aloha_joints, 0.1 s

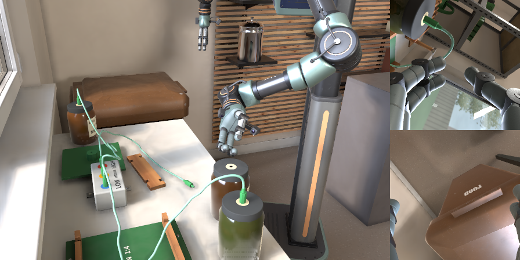R joints -51 146 112 118 -23 -58, 428 -366 255, 0 0 -100, 0 100 0, 126, tips 0 -75 146, 12 74 147, -12 74 147. L joints -35 42 101 -42 -100 -36, 209 661 234, -9 99 -9, -44 4 90, 21, tips 0 20 146, 12 -19 147, -12 -19 147. Torso joints 881. Base. Camera 181 1397 604, 15 -89 -42, -99 -17 1
[-0.611, 0.726, 1.768, -0.730, -1.741, -0.636, 0.17, 0.000, 0.020, 0.146, 0.012, -0.019, 0.147, -0.012, -0.019, 0.147, -0.894, 2.546, 1.958, 2.060, -0.409, -1.012, 1.00, 0.000, -0.075, 0.146, 0.012, 0.074, 0.147, -0.012, 0.074, 0.147, 0.881, 0.000, 0.000, 0.000]

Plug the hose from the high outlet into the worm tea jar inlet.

[-0.532, 0.739, 1.813, -0.564, -1.802, -0.467, 0.17, 0.000, 0.020, 0.146, 0.012, -0.019, 0.147, -0.012, -0.019, 0.147, -0.893, 2.546, 1.959, 2.058, -0.409, -1.010, 1.00, 0.000, -0.075, 0.146, 0.012, 0.074, 0.147, -0.012, 0.074, 0.147, 0.881, 0.000, 0.000, 0.000]
